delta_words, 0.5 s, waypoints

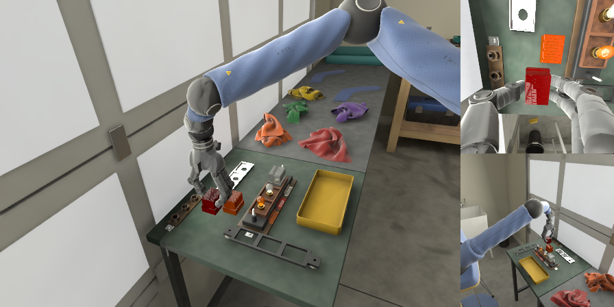R -105 569 706, 2 100 0, 88 -2 -48, 38, tips 0 -30 176, 15 30 178, -15 30 178. Base. Camera 1465, -4 51 86, 100 9 0

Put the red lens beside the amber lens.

R left 13 down 49 near 4 tipleft 1 close 15t500514496i500488497m500488497 B500500500
